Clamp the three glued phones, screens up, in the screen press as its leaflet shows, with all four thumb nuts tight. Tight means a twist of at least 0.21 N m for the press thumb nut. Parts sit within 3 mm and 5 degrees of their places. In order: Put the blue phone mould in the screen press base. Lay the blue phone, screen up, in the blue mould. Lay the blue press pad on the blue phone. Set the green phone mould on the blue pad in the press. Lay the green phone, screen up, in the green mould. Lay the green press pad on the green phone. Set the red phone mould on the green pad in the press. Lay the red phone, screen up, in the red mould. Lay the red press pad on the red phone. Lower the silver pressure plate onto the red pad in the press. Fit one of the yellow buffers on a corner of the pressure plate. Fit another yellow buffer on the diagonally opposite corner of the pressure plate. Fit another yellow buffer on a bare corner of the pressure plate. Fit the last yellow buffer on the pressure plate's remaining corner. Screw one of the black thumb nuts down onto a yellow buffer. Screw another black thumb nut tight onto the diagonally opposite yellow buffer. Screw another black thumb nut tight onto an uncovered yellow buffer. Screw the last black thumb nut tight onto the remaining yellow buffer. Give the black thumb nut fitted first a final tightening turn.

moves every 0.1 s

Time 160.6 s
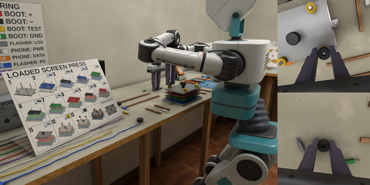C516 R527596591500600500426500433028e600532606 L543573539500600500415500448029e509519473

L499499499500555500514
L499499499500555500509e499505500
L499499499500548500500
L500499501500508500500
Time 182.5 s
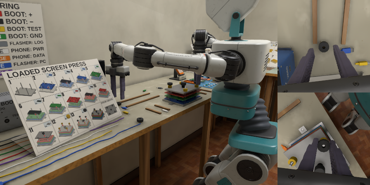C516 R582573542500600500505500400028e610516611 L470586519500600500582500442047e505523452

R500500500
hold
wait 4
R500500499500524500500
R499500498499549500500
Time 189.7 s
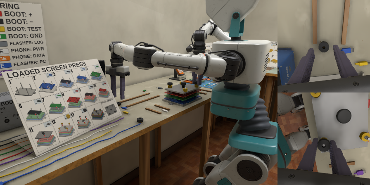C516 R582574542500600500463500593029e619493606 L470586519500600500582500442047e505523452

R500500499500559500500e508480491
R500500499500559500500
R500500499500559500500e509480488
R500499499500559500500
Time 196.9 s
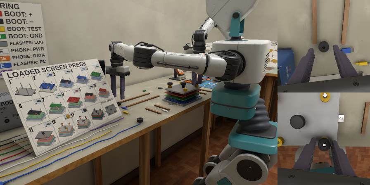C516 R582574541500600500580500560038e623482599 L470586519500600500582500442047e505523452

R499500501500441500500
R499500500500441500500
R500500500500442500500e492518509
R500500500500442500500
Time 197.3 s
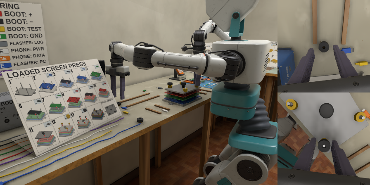C516 R581574542500600500492500600038e620491605 L470586519500600500582500442047e505523452

R500500500500441500500
R500500501500441500500e493517507
R501500500500441500500
R501500500500441500500
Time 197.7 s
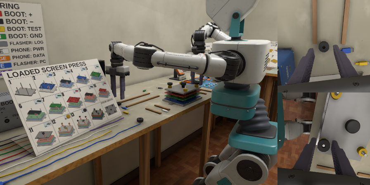C516 R582574541500600499417501555038e616499608 L470586519500600500582500442047e505523452

R501500500500442500500e493516504
R500500500500442501500
R500500500500441501500e494514502
R500501500500441500500
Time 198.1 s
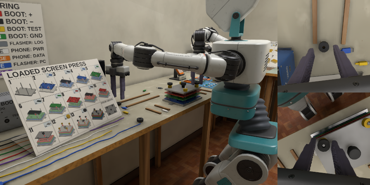C516 R582574542500600499402500480038e614506610 L470586519500600500582500442047e505523452

R500501500500441500500
R500500500500441500500e493515501
R500500500500441501500
R500500500500442501500
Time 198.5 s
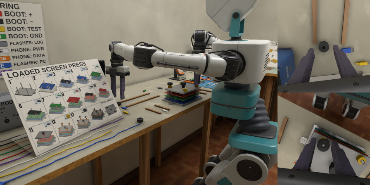C516 R582574541500600499465499406038e611513611 L470586519500600500582500442047e505523452

R500501501500442500500e495514500
R500501500500441500485
R500500499500441500500
R500500499500445500500e494513499
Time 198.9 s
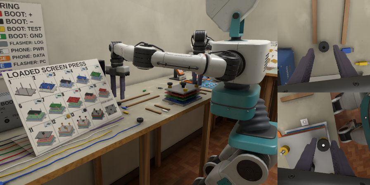C516 R582574542500600500550500413029e608520611 L470586519500600500582500442047e505523452

R500500500500466500500
R500500499500488500500
hold
R500500499500501500495
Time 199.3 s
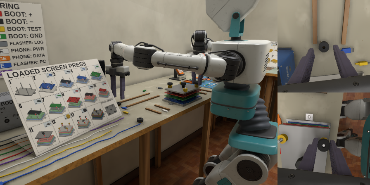C516 R582574542500600500567500425028e607522610 L470586519500600500582500442047e505523452

hold
hold
R500501499500524500500
R500501499500548500500
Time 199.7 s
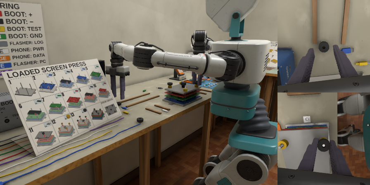C516 R582574542500600500546500411028e607521611 L470586519500600500582500442047e505523452

R500501499500556500500e506484501
R500501499500557500500
R499500499500558500500
R499500500500557500500e506485499
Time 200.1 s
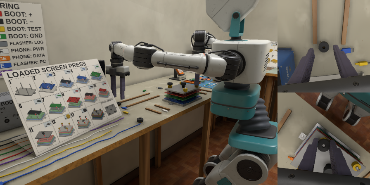C516 R582574542501600500464500407028e610515611 L470586519500600500582500442047e505523452

R499500500500557500500
R500500500500557500500
R500500500501557500500e505483497
R500500500501557500500
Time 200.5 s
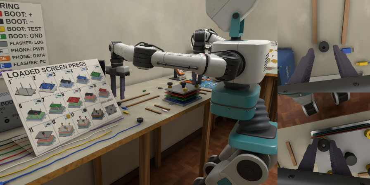C516 R582574542500600500406500467028e613509610 L470586519500600500582500442047e505523452

R500500500500557500500e507483497
R500500500500556500500
R500500500500556500500
R500500500500557500500e506483494
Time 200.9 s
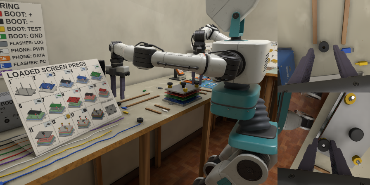C516 R582574542500600500409500541028e615502609 L470586519500600500582500442047e505523452

R500500500500557500500
R500500500500556500500e507482493
R500500500500556500500
R500500500500556500500e507482492
